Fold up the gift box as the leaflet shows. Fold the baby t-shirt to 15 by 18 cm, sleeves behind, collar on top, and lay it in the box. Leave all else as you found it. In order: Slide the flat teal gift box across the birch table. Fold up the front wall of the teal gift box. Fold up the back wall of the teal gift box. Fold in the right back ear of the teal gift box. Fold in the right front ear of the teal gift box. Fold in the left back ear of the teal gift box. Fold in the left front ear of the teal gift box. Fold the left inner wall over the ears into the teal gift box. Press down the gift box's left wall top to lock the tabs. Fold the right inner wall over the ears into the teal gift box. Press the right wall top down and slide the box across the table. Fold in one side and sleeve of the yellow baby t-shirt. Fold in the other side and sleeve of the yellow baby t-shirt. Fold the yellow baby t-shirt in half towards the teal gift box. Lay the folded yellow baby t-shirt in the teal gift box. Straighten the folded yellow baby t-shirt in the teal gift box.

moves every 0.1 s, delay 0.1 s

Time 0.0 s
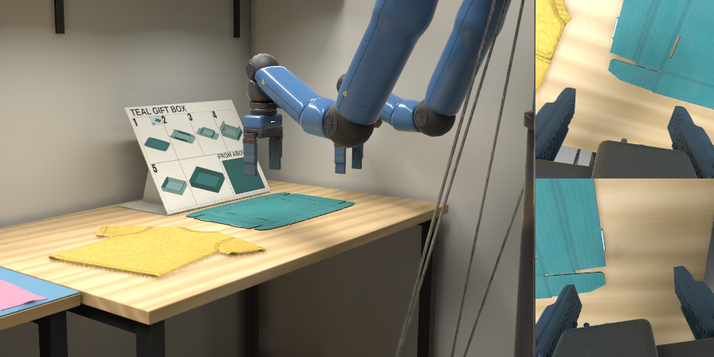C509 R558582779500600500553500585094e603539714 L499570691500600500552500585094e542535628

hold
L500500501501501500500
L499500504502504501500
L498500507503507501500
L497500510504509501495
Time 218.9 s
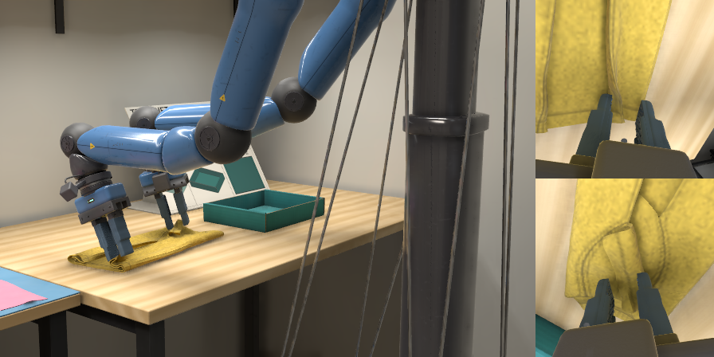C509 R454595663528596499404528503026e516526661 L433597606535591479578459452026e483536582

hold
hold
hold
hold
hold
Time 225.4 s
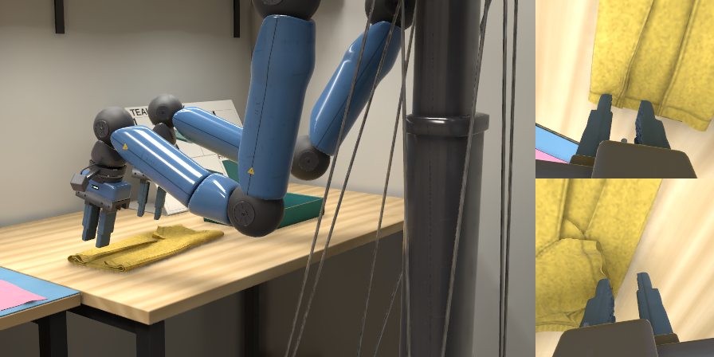C509 R437590662483598500402483503026e524557660 L419592613479597512583524449026e497566574

hold
hold
R499500498500498500500 L502500499501498500500
R498499496500496499500 L504499498502495499500
R497498494501495499500 L506499497502492498500
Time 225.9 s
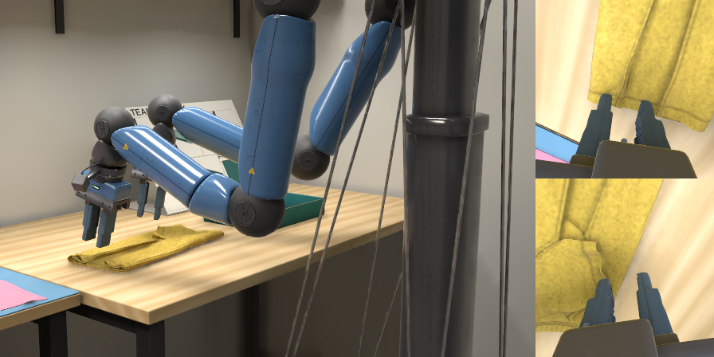C509 R437590661483599500402483501026e523556660 L419592612479597513584524452026e498566574

R496499493501494500500 L507499496503490498500
R495499491501492499500 L508499495503488498500
R495498490501490499500 L509499495503487498500
R494498489501490499500 L509499496504486497500
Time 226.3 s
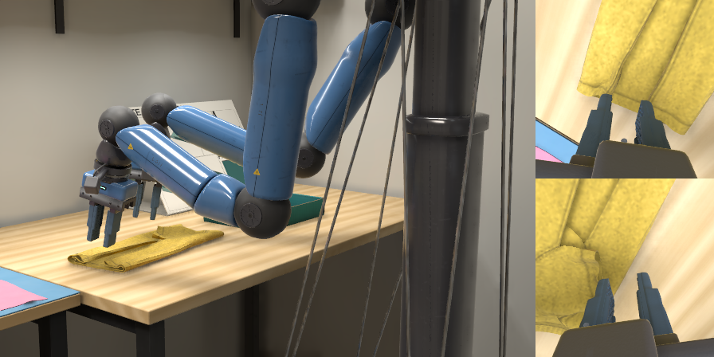C509 R435589658484599500402484490026e521555659 L422591611480597514592524467026e500567572

R494499489501490499500 L509499496504486497500
R493499488501490500500 L508499495503486497500
R493499488501490500500 L508499496503486497500
R493498488501490499500 L508499496504485497500
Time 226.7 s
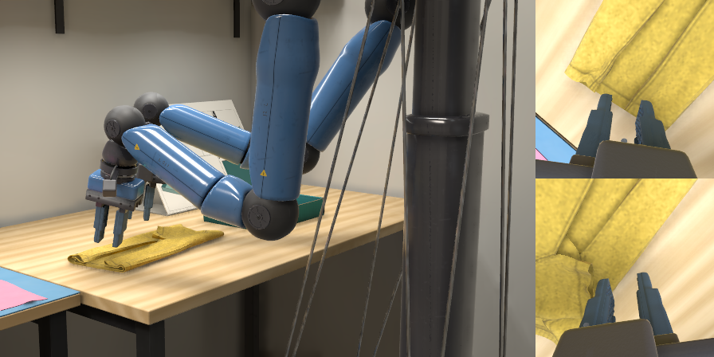C509 R432589653485599499404485474026e518553657 L426591609481597515597521489026e503567571

R493499488501490499503 L507500497504485497500
R493499487501490499500 L505500497504486497500
R493500487501490499500 L504499497504486498500
R493500487501491499500 L504499498503486498500
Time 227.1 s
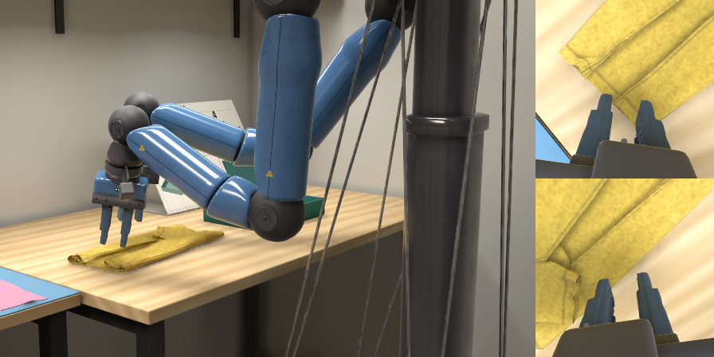C509 R429589647487599499409488460026e514550655 L429591607482597517598516513026e506567569

R493500486501491500500 L504500499503486497503
R492499486501490500500 L503500499504486497500
R492500486501490499500 L503500499504486497500
R492501486501490499500 L503500499504486497500
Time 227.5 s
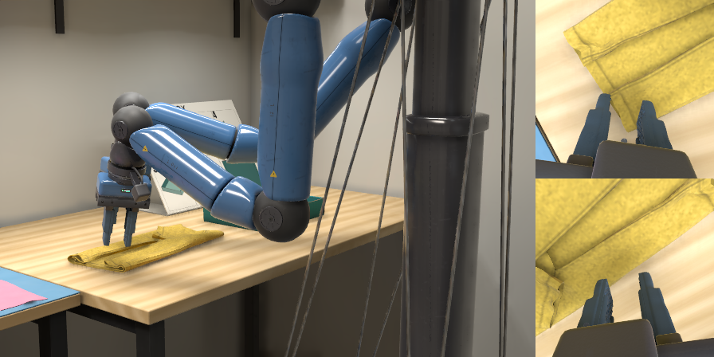C509 R425589641489599498416489446029e510547652 L430591607482597518593511535029e508567569

R492500485501490500500 L503500499504486497500
R492501485500490500500 L503500499503486498500
R492501484500490499500 L503501499503486498500
R492501484501490499500 L502501499504486497500
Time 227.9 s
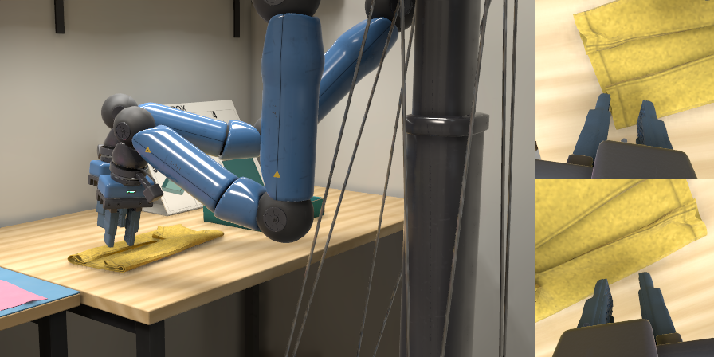C509 R422589634490599498426491434029e506544649 L432591606481596519584505555029e510567568

R491501484501490500500 L502500499504486497500
R491502483501490500500 L502500499504486497500
R491502483501490500500 L502501499504486497500
R491502483500491499500 L501501500503486498500
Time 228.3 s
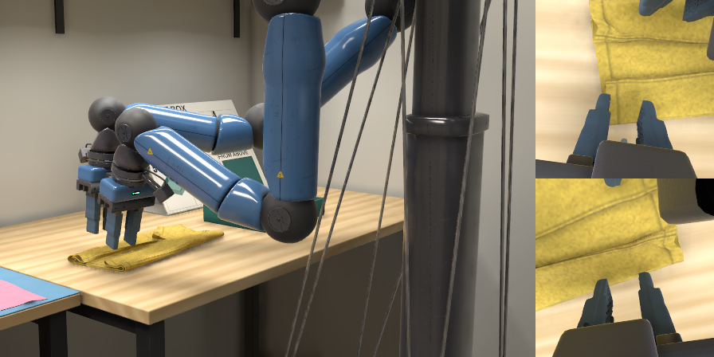C509 R418590627491600498437493423029e501538646 L433591606482596521570498572029e511567567

R491502483500491499500 L501501500503486498500
R492502484501491500500 L501501500503488498500
R494502487501493500500 L501501500503490498500
R495501490500495500500 L500500500503492498500
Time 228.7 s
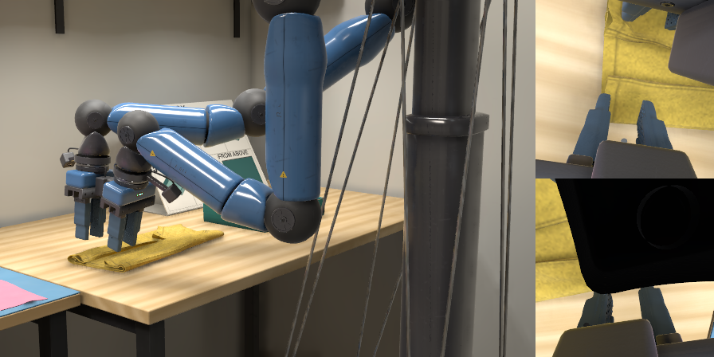C509 R414591620493600498448495415029e496531641 L433592606481596521554492584029e513567567

R496500493500496500500 L500500500502494499500
R498500496
hold
hold
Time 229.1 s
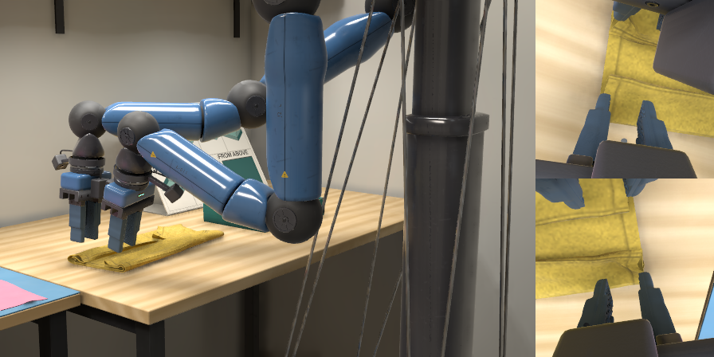C509 R412592617493600498452495413029e493526639 L433592606480595522547489587029e513567567

hold
R500502500 L500501500
R500504500 L500503500499500500500
R499505499500500501500 L500506500498500501500
R499507498 L499507501498500501500
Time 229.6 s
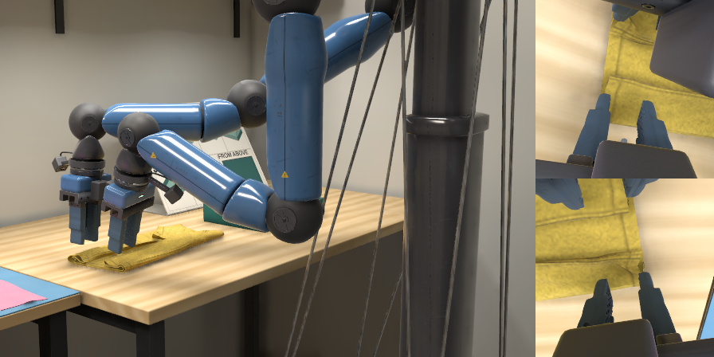C509 R412593617493600498452495413029e493526639 L433593606480596521548491587029e513567567

R499509498 L499508501498500501500
R499509499501500501500 L500509500498500501500
R499509500 L501509500498500501500
R500509500 L500509500
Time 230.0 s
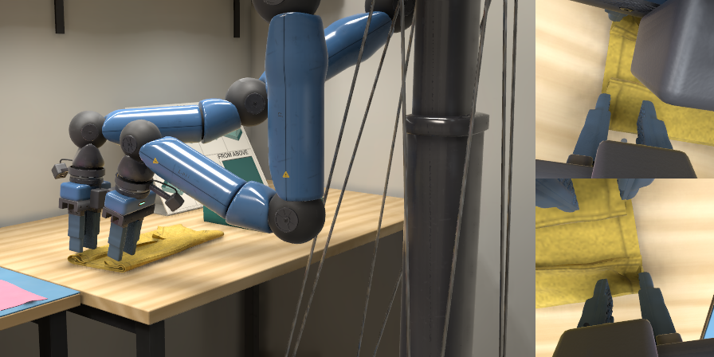C509 R412597616492600499452495413029e493525639 L433597606479596518548494588029e514567566

R500508500 L500508500
R500509500 L500507500
R500507500 L500506500
R500504500 L500504500
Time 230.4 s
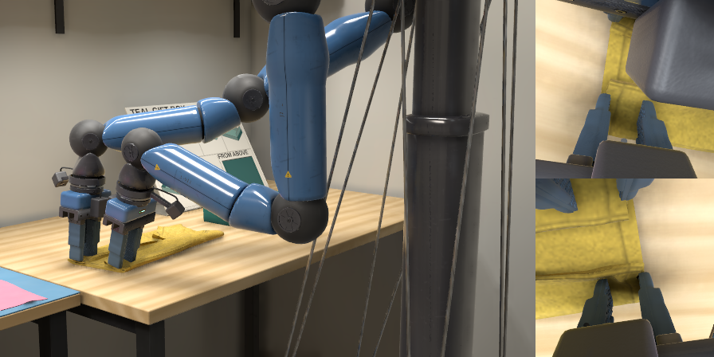C509 R412601616492600499452495413029e492523638 L433600606478596518548495588029e516567565

L500502500
hold
hold
R501502501 L500502501
R502502502500500500496 L501502502500500500495
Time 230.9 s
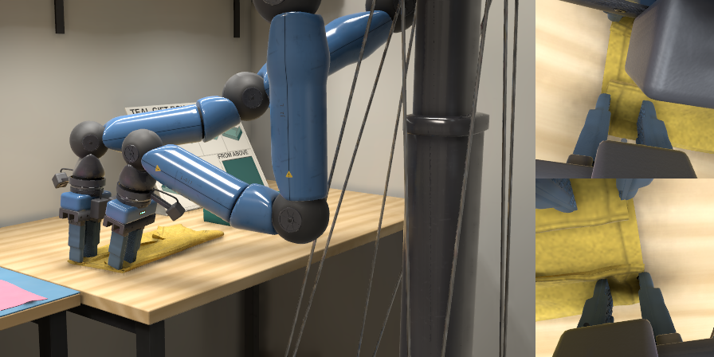C509 R412601616491600499452495413029e491522638 L433601606478596517548495588029e516567565

R502502503 L502502503
R502502503500500500490 L502502503501500499490
R502502503500500500490 L501502503501500499490
R501502503500500499497 L501502503500500500490
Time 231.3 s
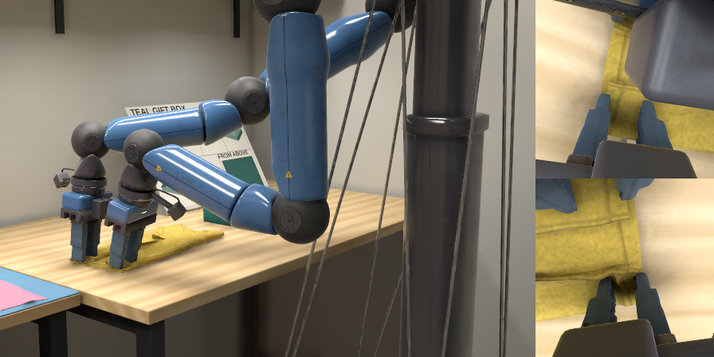C509 R412601617491600499452495412019e493525639 L433601607478596517548495588030e516567565

R501502503 L501502503500500500497
R501502503500500500497 L502502503501500499490
R502502503 L502501502501500499490
L501502502500500500490
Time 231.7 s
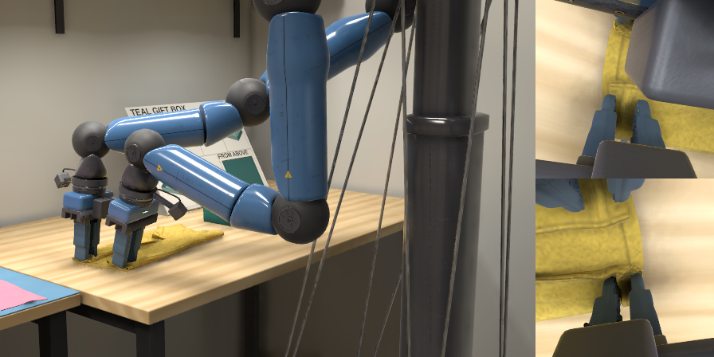C509 R413601618491600499452495412014e493526639 L434601608478596518547495588020e516567565

R501502502
L501501501500500499504
R501502501500500500493 L501501501500500499495
R501502501500500500493 L500502501501500500495
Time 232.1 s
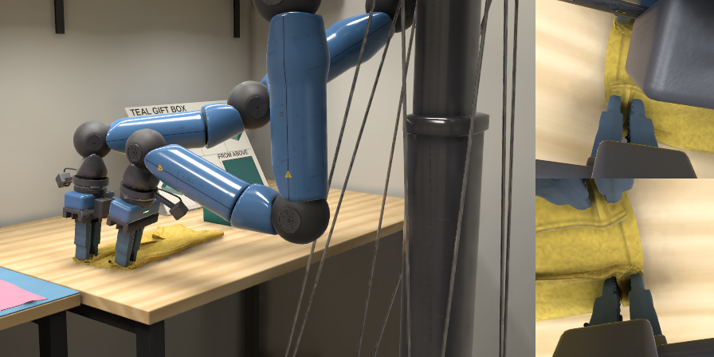C509 R413601618491600499452495412014e494527640 L434601608478596517547495588010e516567565

L500501501501500500495
R501503502500500499500 L500501500500500500493
L500502500500500500493
L500502500500500499495
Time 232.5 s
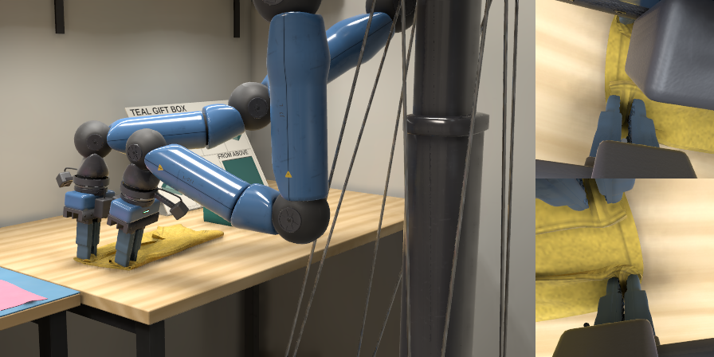C509 R413601618491600498452494412006e494527640 L434601608478596518547495588005e516567565

hold
hold
hold
L500501500
